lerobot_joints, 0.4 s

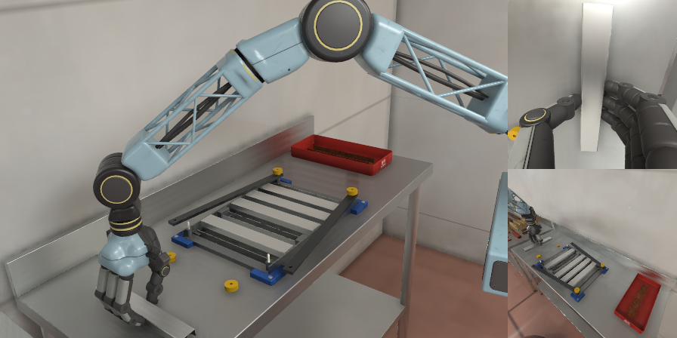R joints -23 57 12 71 -13 53 -41, 782 412 26, 0 0 -100, 19 98 0, 34, tips 0 -30 175, 30 28 177, 0 27 178, -30 27 178. Torso joints 468. Camera 169 1003 665, 45 -80 -40, -88 -47 -5
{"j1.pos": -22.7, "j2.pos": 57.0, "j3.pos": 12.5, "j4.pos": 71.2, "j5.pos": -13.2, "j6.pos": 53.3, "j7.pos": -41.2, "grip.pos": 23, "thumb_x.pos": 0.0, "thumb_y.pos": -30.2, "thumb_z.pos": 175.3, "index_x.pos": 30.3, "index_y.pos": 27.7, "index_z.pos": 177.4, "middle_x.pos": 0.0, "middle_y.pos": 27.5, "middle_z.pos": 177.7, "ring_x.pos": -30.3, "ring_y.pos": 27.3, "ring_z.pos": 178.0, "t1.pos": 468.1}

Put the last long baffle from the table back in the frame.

{"j1.pos": -22.6, "j2.pos": 55.4, "j3.pos": 12.7, "j4.pos": 71.2, "j5.pos": -13.0, "j6.pos": 54.8, "j7.pos": -41.4, "grip.pos": 13, "thumb_x.pos": 0.0, "thumb_y.pos": -10.3, "thumb_z.pos": 168.8, "index_x.pos": 30.3, "index_y.pos": 18.5, "index_z.pos": 174.7, "middle_x.pos": 0.0, "middle_y.pos": 17.0, "middle_z.pos": 174.8, "ring_x.pos": -30.3, "ring_y.pos": 16.1, "ring_z.pos": 175.2, "t1.pos": 468.3}
